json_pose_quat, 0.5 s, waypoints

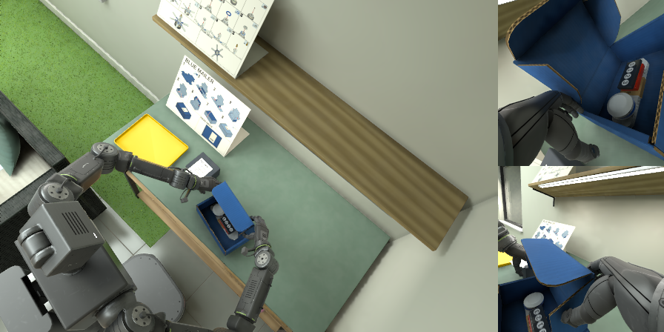R 564 -156 190, -8 59 -81, 86 45 24, 57, tips 14 5 105, 18 75 105, 3 74 105, -10 74 102, -22 74 92. L 562 82 86, 21 -5 -98, -78 59 -20, 56, tips 13 -5 104, 18 -74 105, 4 -74 105, -11 -74 102, -23 -76 92. Base. Camera 213 -323 1505, 36 25 -90, 76 -64 12
{"right": {"position": [0.564, -0.156, 0.190], "rotation": [0.186, -0.462, -0.831, -0.249], "gripper": 0.057, "thumb": [0.014, 0.005, 0.105], "index": [0.018, 0.075, 0.105], "middle": [0.003, 0.074, 0.105], "ring": [-0.010, 0.074, 0.102], "little": [-0.022, 0.074, 0.092]}, "left": {"position": [0.562, 0.082, 0.086], "rotation": [0.084, -0.448, 0.887, -0.070], "gripper": 0.056, "thumb": [0.013, -0.005, 0.104], "index": [0.018, -0.074, 0.105], "middle": [0.004, -0.074, 0.105], "ring": [-0.011, -0.074, 0.102], "little": [-0.023, -0.076, 0.092]}, "base": [0.000, 0.000, 0.000]}

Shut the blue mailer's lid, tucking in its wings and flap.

{"right": {"position": [0.553, -0.154, 0.175], "rotation": [0.161, -0.454, -0.836, -0.261], "gripper": 0.031, "thumb": [0.014, 0.022, 0.103], "index": [0.018, 0.065, 0.105], "middle": [0.003, 0.069, 0.105], "ring": [-0.010, 0.068, 0.102], "little": [-0.023, 0.070, 0.092]}, "left": {"position": [0.562, 0.082, 0.077], "rotation": [0.072, -0.448, 0.889, -0.064], "thumb": [0.012, -0.005, 0.104], "index": [0.019, -0.075, 0.105], "middle": [0.003, -0.074, 0.105]}}
